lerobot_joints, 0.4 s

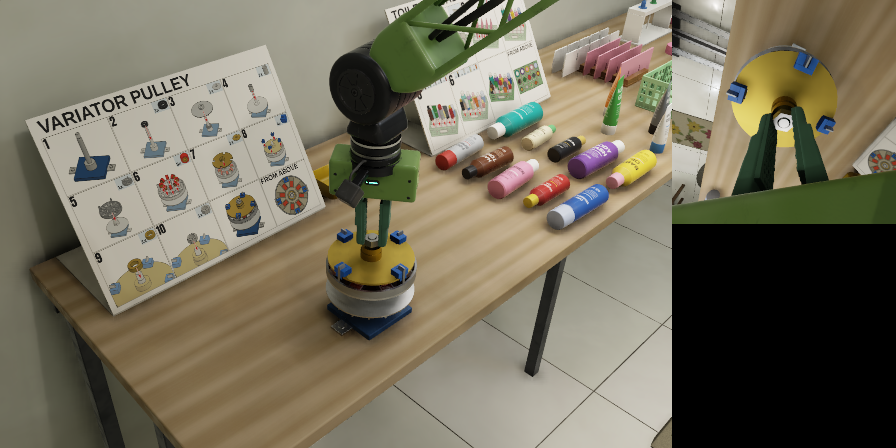R joints -1 41 92 0 48 63, 915 12 926, 0 0 -100, 89 46 0, 18. Torso joints 567. Base. Camera 486 640 1495, 50 -64 -58, -79 -62 0
{"j1.pos": -0.8, "j2.pos": 40.5, "j3.pos": 91.7, "j4.pos": -0.1, "j5.pos": 47.8, "j6.pos": 63.4, "grip.pos": 17, "t1.pos": 567.1, "forward.pos": 0.0, "left.pos": 0.0, "turn_left.pos": 0.0}

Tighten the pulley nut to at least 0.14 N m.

{"j1.pos": -0.8, "j2.pos": 40.6, "j3.pos": 91.6, "j4.pos": -0.1, "j5.pos": 47.9, "j6.pos": 101.6, "grip.pos": 9, "t1.pos": 567.1, "forward.pos": -0.1, "left.pos": 0.0, "turn_left.pos": 0.0}
